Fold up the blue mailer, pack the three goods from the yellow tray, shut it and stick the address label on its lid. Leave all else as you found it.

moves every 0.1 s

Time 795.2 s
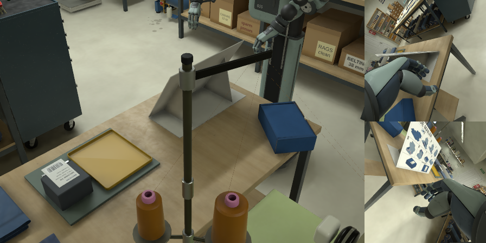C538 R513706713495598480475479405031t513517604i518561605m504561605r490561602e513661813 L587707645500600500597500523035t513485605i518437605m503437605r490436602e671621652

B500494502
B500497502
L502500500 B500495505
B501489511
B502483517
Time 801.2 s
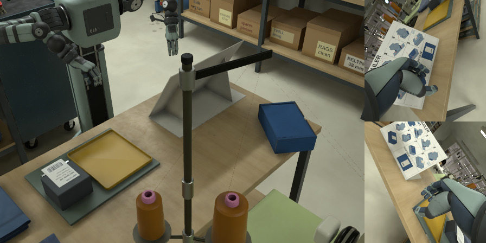C538 R407706582520598492591479465031t513517604i518561605m504561605r490561602e305661590 L483707647500600500488500599035t513485605i518437605m503437605r490436602e483621730

B507431508
B507433508
B506437508
B506440507
B505445506
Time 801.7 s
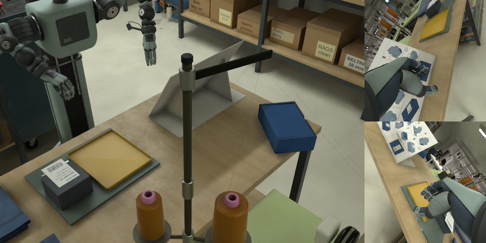C538 R384706555520598493592479468031t513517604i518561605m504561605r490561602e283661564 L457707623500600500485500599035t513485605i518437605m503437605r490436602e458621708

B505449506
B504454505
B504460505
B503466504
B503473503
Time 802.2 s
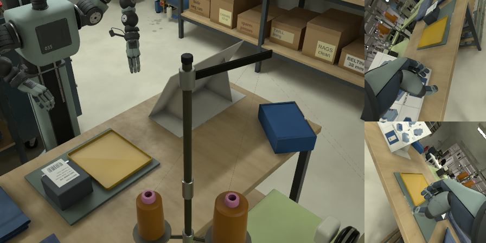C538 R370706539520598494593479469031t513517604i518561605m504561605r490561602e270661546 L442707608500600500484500599035t513485605i518437605m503437605r490436602e441621693

B502479502
B502486502
B501492501
hold
hold
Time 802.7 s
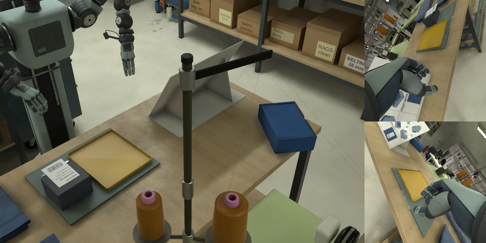C538 R366706534520598494593479470031t513517604i518561605m504561605r490561602e266661540 L438707604500600500483500599035t513485605i518437605m503437605r490436602e437621689

R500499500499501499500
R502500488497504495500
R505501476495508490500
R506502470493510488500
R506502469492511488500
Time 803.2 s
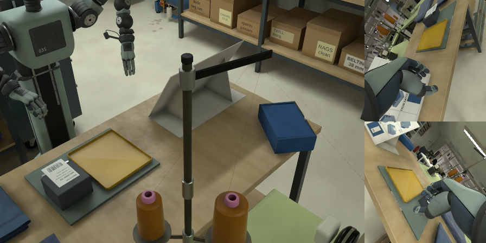C538 R369706526530594485587467463031t513517604i518561605m504561605r490561602e263664542 L438707604500600500483500599035t513485605i518437605m503437605r490436602e437621689

R507502470492511487500
R507501470492510487500
R506501470492510487500
R506502470492511487500
R507502470492511487500
